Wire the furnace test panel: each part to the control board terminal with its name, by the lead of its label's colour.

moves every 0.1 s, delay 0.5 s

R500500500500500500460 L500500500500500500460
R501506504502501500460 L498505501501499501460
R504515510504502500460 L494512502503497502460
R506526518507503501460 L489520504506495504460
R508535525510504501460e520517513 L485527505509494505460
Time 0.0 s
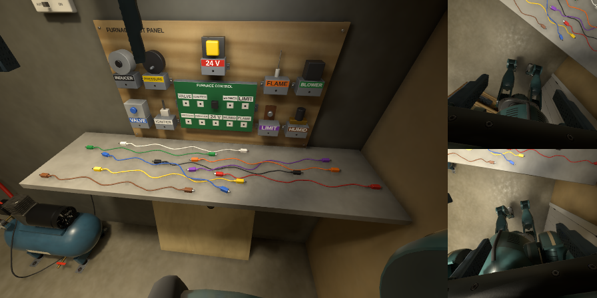C537 R516492292500600500597500526110e580474278 L462510300501600500597499526110e411475247 E485538

R510541529511504501460 L483532505510493506460
R510543531511504502460 L482533506510493506460e483508496
R510543531512505502460 L482533506510493506460e481512502
R510542530512505501465e518522513 L482533506510493506500e483512503
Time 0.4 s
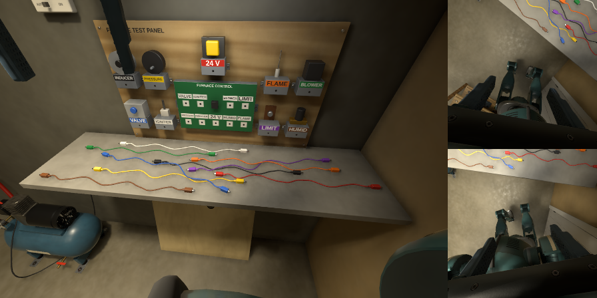C537 R517498296500600506597499523083e584476280 L459515301497600505595501530079e409475246 E485538

R510542530512505501500e516524515 L483533506510492506500
R510542530512505501500e515521510 L483533506510492506500
R510542530512505501500e513519507 L482532505510493506500
R510542529512505501500e511519507 L481532505510493506500e493509506
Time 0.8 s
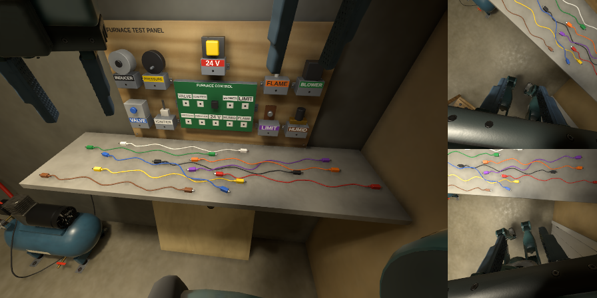C537 R521517310499597523599497516047e594485285 L451530303487597519591504541043e402479244 E485538

R510542530512505502500e510519508 L482533505510492506500e493511512
R510541530512505502500e508519509 L482533506511492506500
R510541529511505501500e505518511 L482532505511492506500
R510541529511505501500e504517511 L483532504510493506500
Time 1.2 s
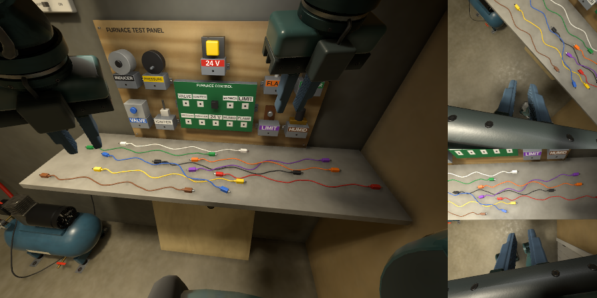C537 R526536323501592540600496508021e600494290 L444545306476592532585505552021e399481244 E485538

R510540530512505502500e503524514 L482531504510493506500e504510522
R510538529512505502500e503531517 L483530505510493506500e499518526
R509532524509504501500e503531514 L486525504508494505500e501516523
R506523517507503500500e501522510 L490518503506496504500e501513517
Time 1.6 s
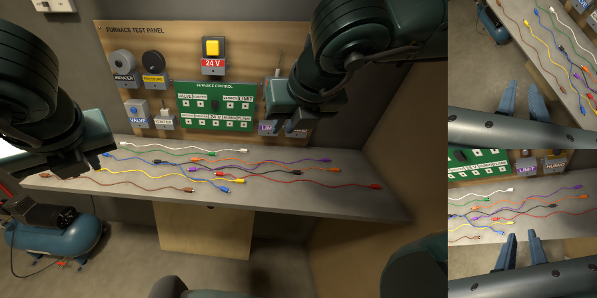C537 R531555337503583555600497499021e603503294 L435559308463583542578503563021e398484249 E485538

R504512510505502500500 L495509501503497502500e499510511
L498503500
hold
hold
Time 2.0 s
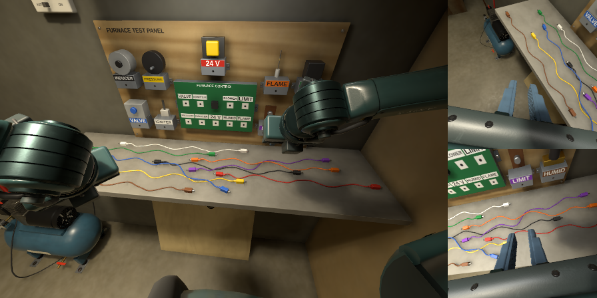C537 R535572348505574567600500492021e605514300 L428572310452573548571501570021e399489258 E485538

L500500500
hold
E510498
E531494
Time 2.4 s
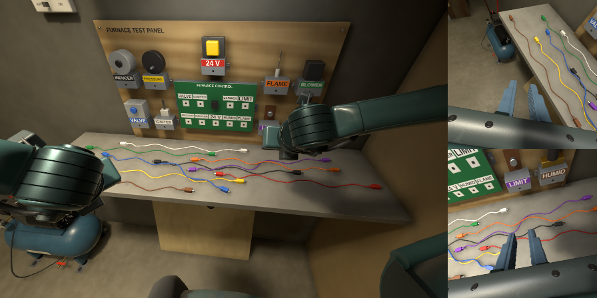C537 R536575351507571571600500491021e605517302 L427575311449571549569500572021e398492261 E485538

E553490
E560488
E545491
hold
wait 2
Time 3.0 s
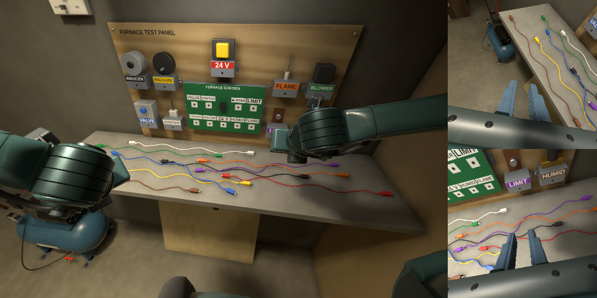C536 R548575346514571569598500480021e612518290 L436575318454571554576500565021e402492271 E491537

hold
hold
hold
hold
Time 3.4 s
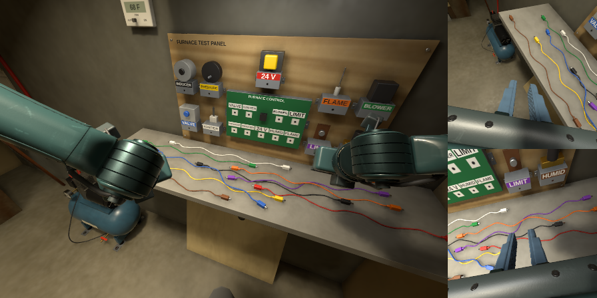C534 R566576337524571566594500466021e620518272 L450576326463571560585500552021e410493285 E500535

B503503495
B508508486
B514515475
B519520466
B524525458
B529528451
B532531446
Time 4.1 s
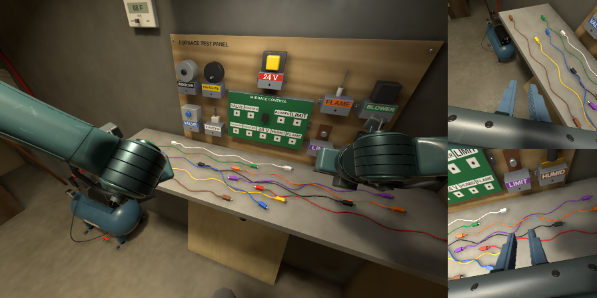C534 R566576337525571567594500465021e619518271 L450576326463571560585500552021e410493287 E500535

B533532443
B533533443
B532532445
B530529448
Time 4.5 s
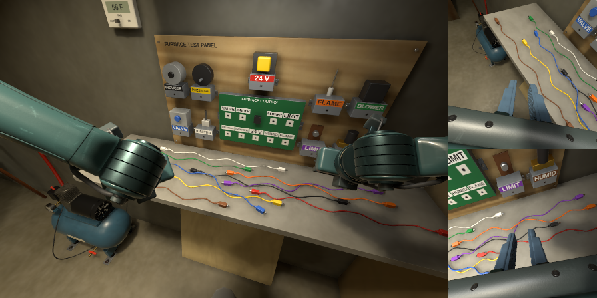C534 R566576337525571567594500465021e619518271 L450576326463571560585500552021e410493289 E500535

B526526454
B522522461
B517518470
B512512480
